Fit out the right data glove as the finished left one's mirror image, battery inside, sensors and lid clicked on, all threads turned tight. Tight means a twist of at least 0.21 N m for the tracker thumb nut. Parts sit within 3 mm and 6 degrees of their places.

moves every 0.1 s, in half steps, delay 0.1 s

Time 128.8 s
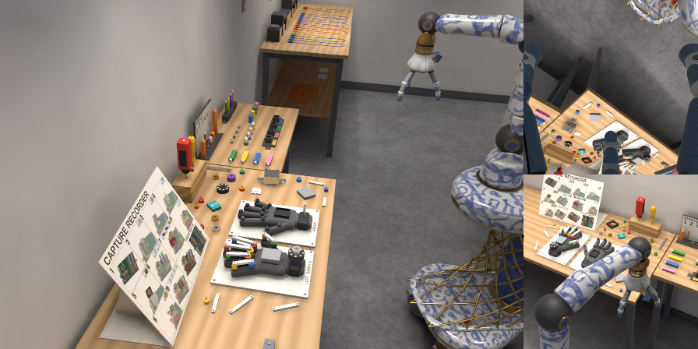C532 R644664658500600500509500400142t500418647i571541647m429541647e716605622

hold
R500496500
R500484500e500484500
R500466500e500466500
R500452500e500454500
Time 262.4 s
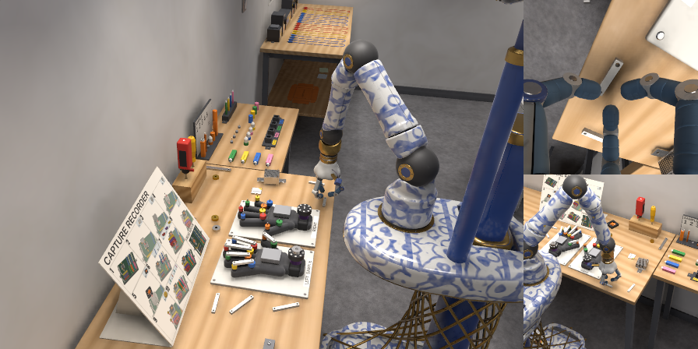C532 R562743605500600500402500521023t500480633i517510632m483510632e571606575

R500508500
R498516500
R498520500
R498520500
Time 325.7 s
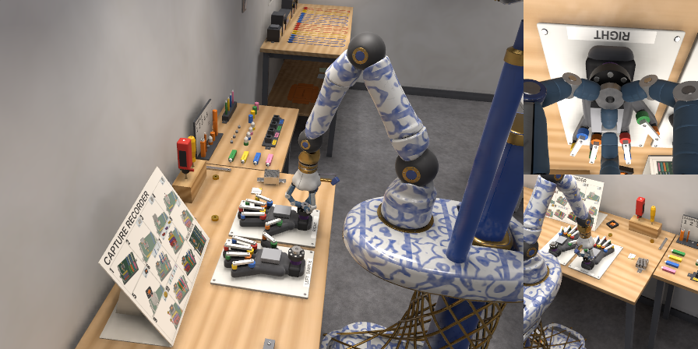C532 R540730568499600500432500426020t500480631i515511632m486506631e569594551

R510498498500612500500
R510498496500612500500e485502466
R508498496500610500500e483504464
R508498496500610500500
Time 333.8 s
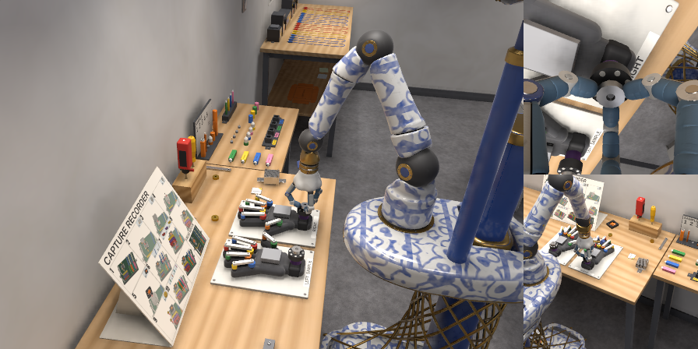C532 R541730568501600500595499469023t500477633i518512633m488508633e577595564

R500500502500546500500t500515491i479486484m517490483
R500500502500588500500i481487485m517490485
R500500502500610500500t500513493i484488488m515492488
R500498504500614500500t500514492i485486487m516492487
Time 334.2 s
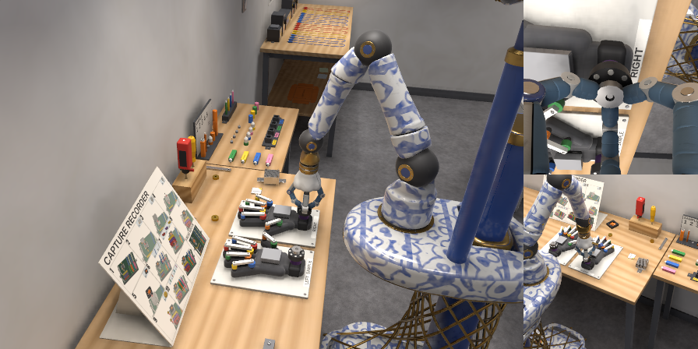C532 R541731567500600500576500435018t500479632i513512631m489505631e576595562

R502498504500616500500i486485487
R504498504500616498500
R506498504500616498500
R508498502500616500500
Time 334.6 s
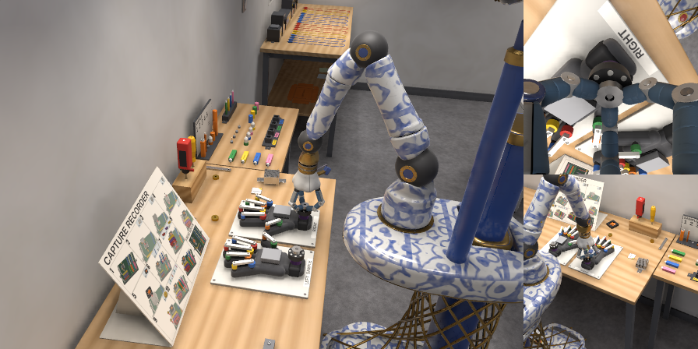C532 R540731568500600500505500400018t500479632i512512631m488505631e572594557

R510498502500616500500
R512498502498616500500
R512498500498616500500t500514491i487484487m517493487
R512498498500616500500
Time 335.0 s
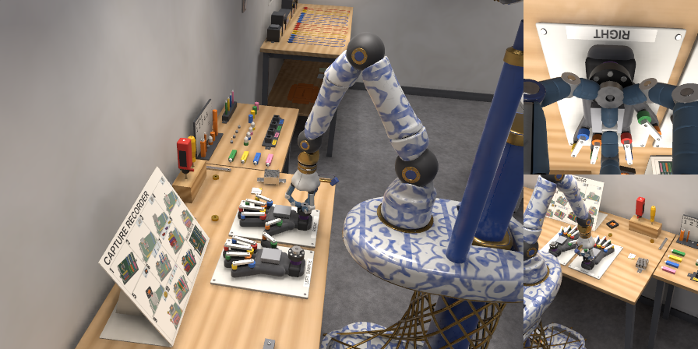C532 R540731568499600500431500427018t500479632i512513631m488506632e569594552

R512498496500616498500
R512498494500616500500i487482487
R510498494500616500500
R510498492500614500500
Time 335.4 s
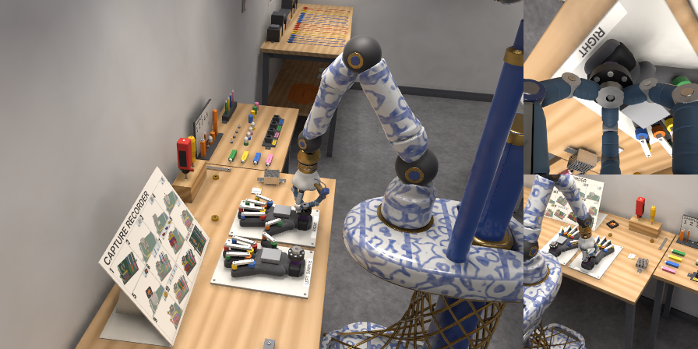C532 R540731569500600500400500500018t500480631i512513632m488506632e566594547

R508498492500614500500
R508498492500616500500i487481486m518493487
R506498492500616502500
R504498492500614502500
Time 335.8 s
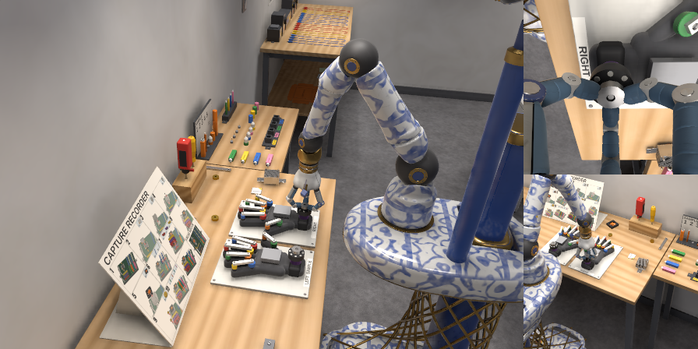C532 R541731569500600500431500572018t500480631i513513632m489507632e563595541

R502498492500614500500
R500498492502614500500e477512453
R498498494502616500500e479514453
R498498494502616500500i487480485m516492487
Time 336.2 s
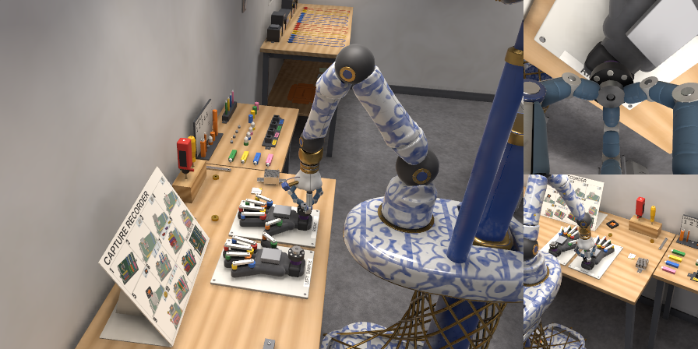C532 R542731568500600500504500600018t500480631i514513632m489507632e560597535

R496498496502616502500
R496498498502614502500
R496498500502614502500
R494498502500614502500m515493488
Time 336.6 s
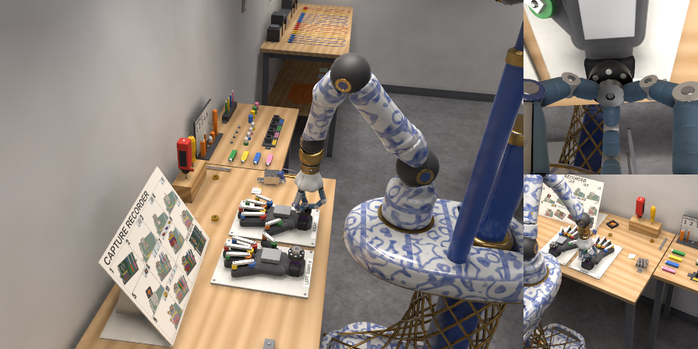C532 R542731567500600500575500566018t500479632i515511632m490506631e556600527

R494498504502616502500
R496498506502616500500
R496498508502616500500e475530459
R498498510502616502500e477530463
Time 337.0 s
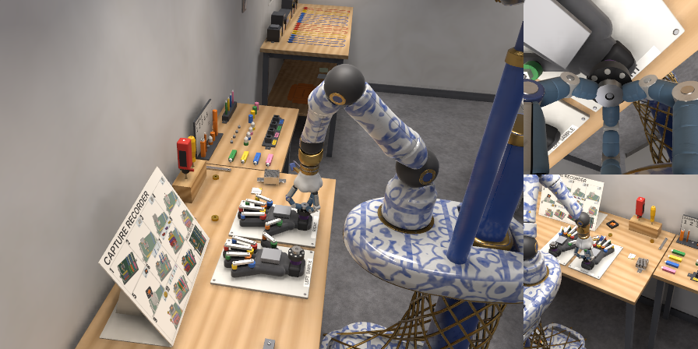C532 R541731566501600500600499492018t500479632i515511632m490506631e552604519

R500498510502616502500e479528467
R502498512502616502500m515494489e481528473
R504498512502616502500e481528475
R506496512500610502500i483488486m515491486e483526478
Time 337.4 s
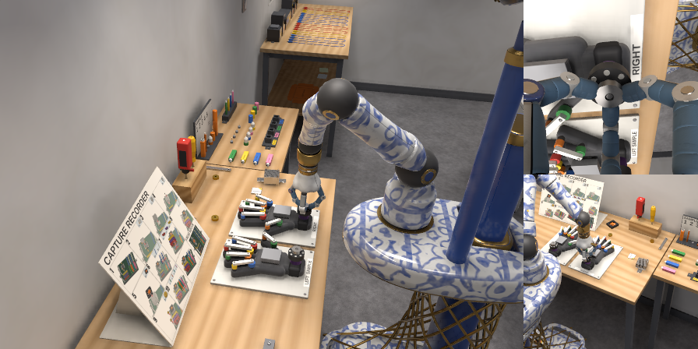C532 R540731566500600500563500422018t500478632i514511632m489506631e548609511

R508496512500572502500e490516490
hold
R510496508500508500500
Rt500513492i488484487m519492485
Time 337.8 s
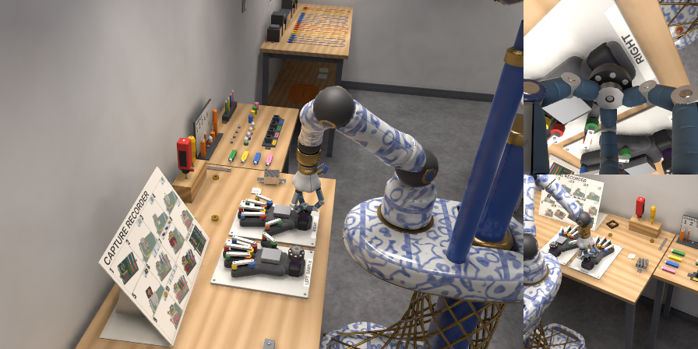C532 R540731567500600500527500404019t500480632i510514631m486505632e546613508

hold
R502498502500500500500
hold
R504498502
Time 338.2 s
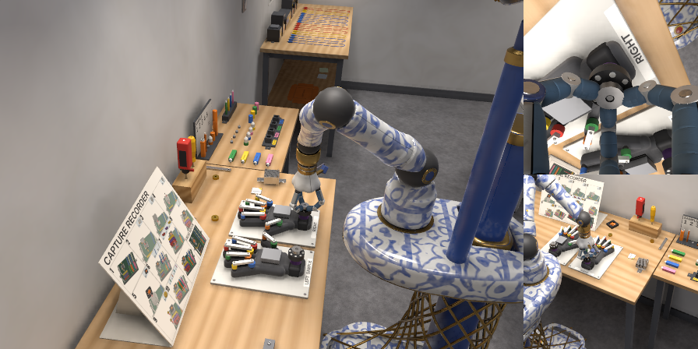C532 R540731567501600500527500404018t500480632i510514631m487504631e545614508

Ri488483487m519494486
R502500500500500500500
hold
R502498502
Ri488483487m517495487
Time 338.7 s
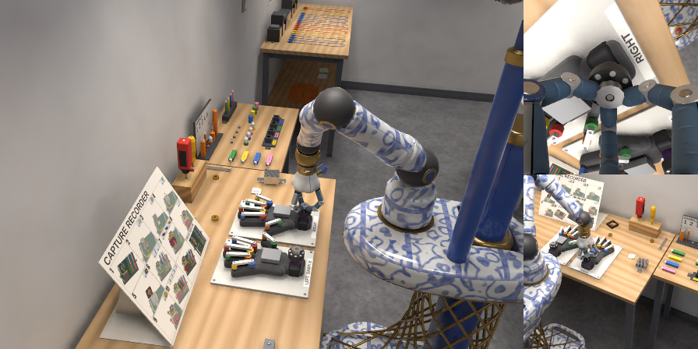C532 R540732566501600500528500404017t500479632i510513631m488504631e545614507

Ri487485487m516494488
R506498504t500506497i493493495m508497495
R510496508500500502500t500499500i499500500m501500500
R512496510500490502500i501500500m500501500
R510496508500478502500t500498500i502500500m500500499
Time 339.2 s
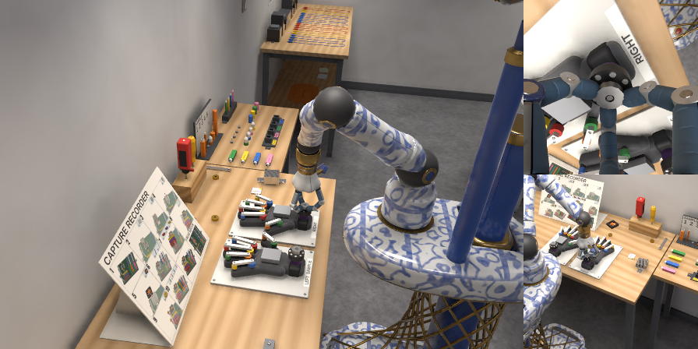C532 R540731567500600500529500404021t500478632i510515632m485505632e545613508

R506498506500450500500i503499499m502500498
R504500504500418498500t500497500i504500500m502500498
R502500504500396498500t500496500i507500500m498505498
R502498502500388500500t500498500i508498501m498506499e515476528
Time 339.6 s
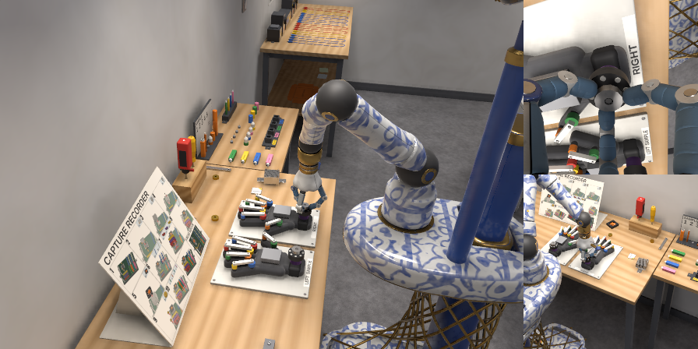C532 R541731568501600500567499425027t500476632i513515631m481506632e547610511

R502498502498388500500t500501500m498506499
R500500500498388500500i503498501m499504501
R500500500500388498500m500501501
R500498500500388498500
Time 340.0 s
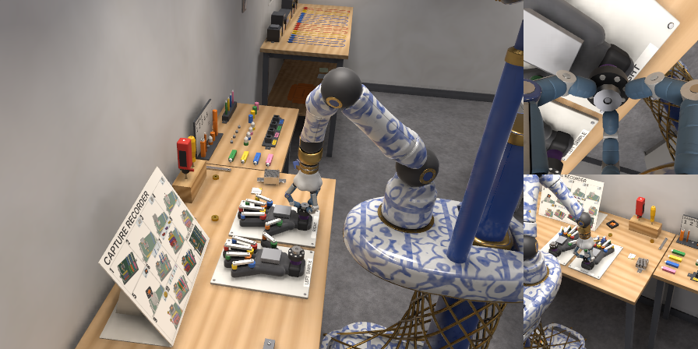C532 R541731568500600500600500496033t500475632i520513632m479513632e550605518

R500498500500388500500i500499500
R500500500498388500500
R500500500498388498500
R500500500500388498500
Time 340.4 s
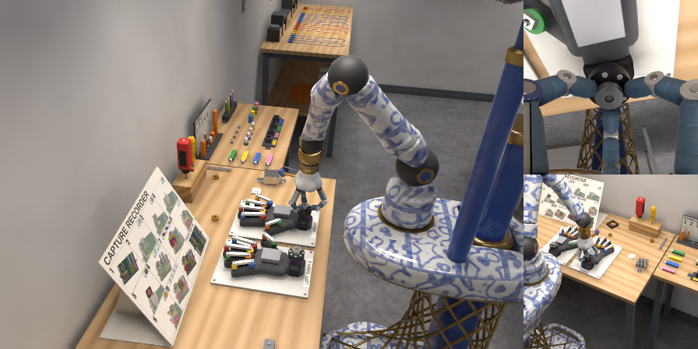C532 R541731568500600500572500570032t500476632i521512633m479512632e554600525

R500500500500388500500e519486529
R500500500498390500500
R500498500498390498500
R498498500500390498500
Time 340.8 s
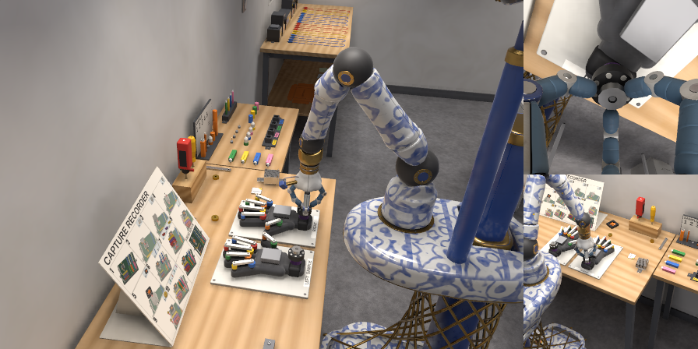C532 R541731568500600500500500600032t500476632i521512633m479512632e558598532

R500500500500388500500
R500500500498388500500
R500500500498388500500
R498500498500390498500
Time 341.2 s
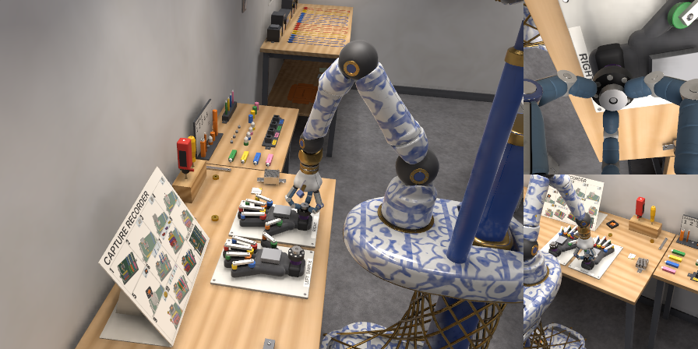C532 R541731568500600500428500569032t500476632i521512633m479512632e562595539

R500500498500390498500
R500500500500388500500
R500500500498388500500
R500500500498390500500
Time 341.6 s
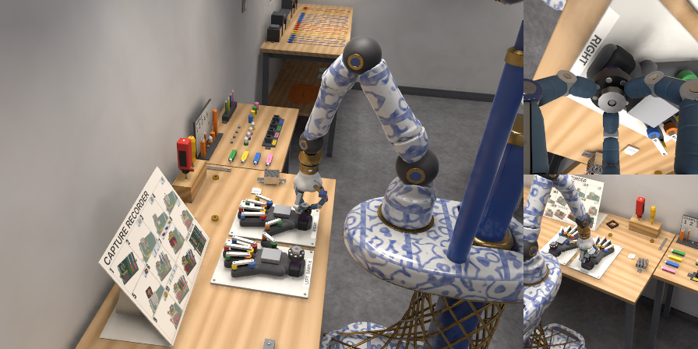C532 R541731568500600500400500496032t500476632i521512633m479512632e566594545

R498500498500390500500
R500498498500388500500e510498518
R500498498500390500500
R500500500500390500500
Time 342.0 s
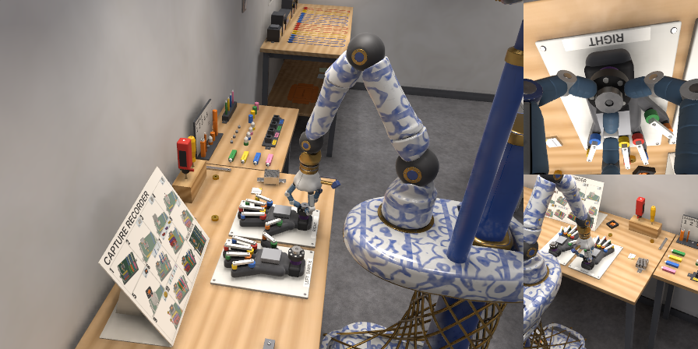C532 R541731568500600500434500425032t500476632i521512633m479512632e569594551

R500500500500388500500
R500500500500388500500
R500500498500390500500
R500500498500390500500
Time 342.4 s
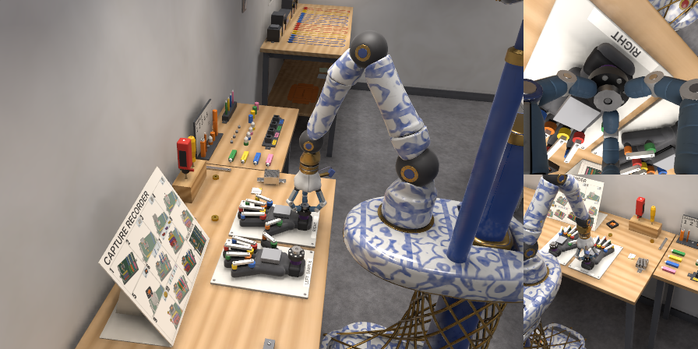C532 R541731568500600500508500400032t500476632i521512633m479512632e572594556

R500500498500390500500t500505500i496497500m504498500
R500500500500390500500
R500500500500388500500t500499500i496498500m504497500
R502500498500390500500t500498500i496498500m504497500
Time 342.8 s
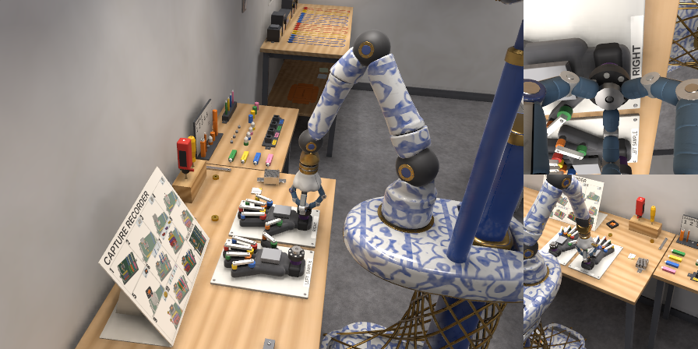C532 R541731568500600500577500436026t500478633i518510633m482511632e575595562

R500500498500418502500i500500499m504497500e523508533
R498500498498460502500i501499499m504498500
Rm504498500
R498500500500500500500m504498500
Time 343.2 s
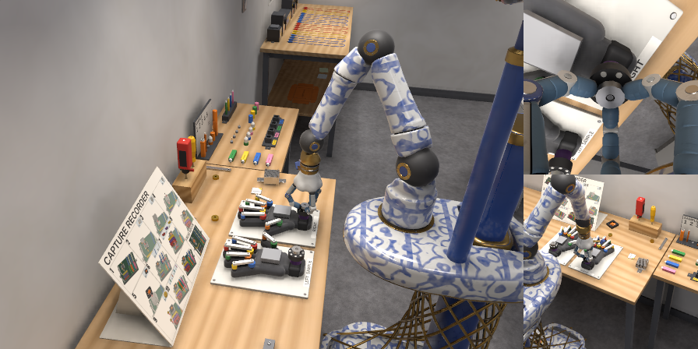C532 R541731568500600500598500479025t500476633i518512633m486508633e579596568

Rt500502499i499497499m501500499
Rt500508496i491493494m507496494
Rt500513493i485489489m514492488
R498500502500530500500t500515492i481487485m518490485
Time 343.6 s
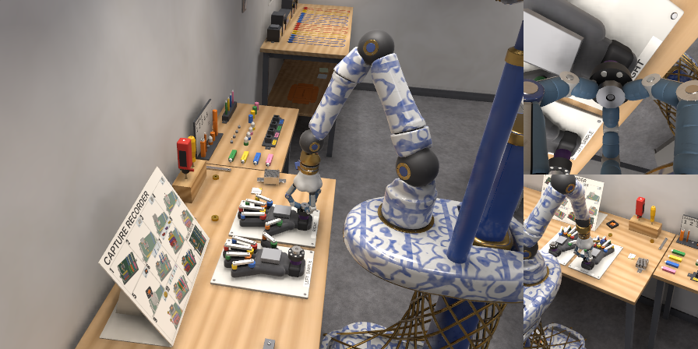C532 R541731568500600500598500479021t500479632i517512632m488507632e579596568

R498498502500574500500t500513493i483487486m517490486
R498498502500606498500i484487487m516491487
R500498504500616498500t500513492
R502498506500618500500i486486488
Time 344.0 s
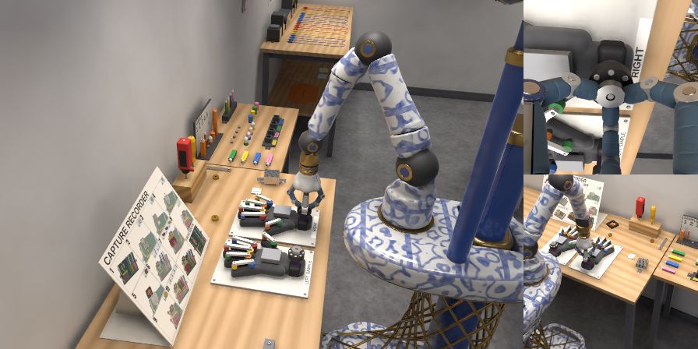C532 R541731567500600500574500433018t500480632i514512631m490506631e577596565

R504498504500618500500
R506498504500618500500
R508498504498618498500
R510498502498618498500
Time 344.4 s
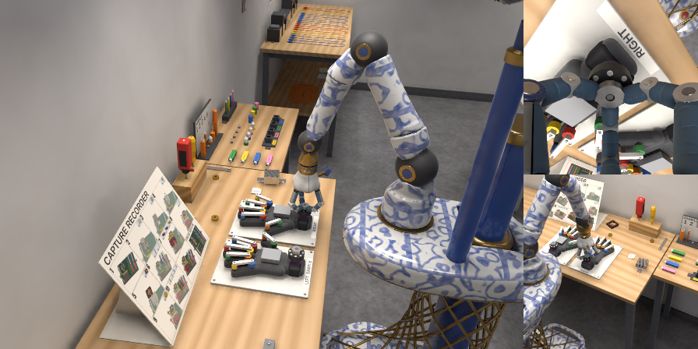C532 R540731568499600500502500400018t500479632i513512631m489506631e573595559

R512498502500620500500
R512498500500618500500i488485489
R512498498500618500500
R512498496498618500500
